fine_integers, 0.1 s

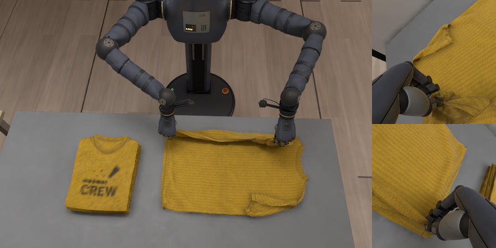R 577 -93 878, -27 0 -96, 96 0 -27, 0, tips 15 39 126, 21 52 126, 4 53 126, -13 47 122, -28 49 109. L 632 362 942, -11 -1 -99, -99 -1 11, 0, tips 17 -40 125, 23 -54 127, 4 -50 125, -12 -47 122, -28 -49 110. Base. Camera 1239 54 2179, -48 -6 -88, -5 100 -4
57704,-9273,87753,-20696,-20769,2898,0,1538,3870,12552,2141,5231,12617,448,5343,12593,-1258,4694,12175,-2787,4876,10870,63238,36214,94212,21713,-21577,-1095,0,1660,-4016,12500,2288,-5398,12658,375,-5019,12503,-1234,-4689,12179,-2780,-4878,10960,0,0,0

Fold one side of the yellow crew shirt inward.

58323,-9296,87195,-20455,-20528,3274,0,1910,7460,10792,1901,3261,11726,461,4324,12090,-1256,4758,12169,-2780,4922,10918,65451,36247,92873,21684,-21549,-1230,0,1919,-7306,10853,1894,-3349,11723,462,-4237,12087,-1258,-4707,12176,-2773,-4874,10960,-17,0,0
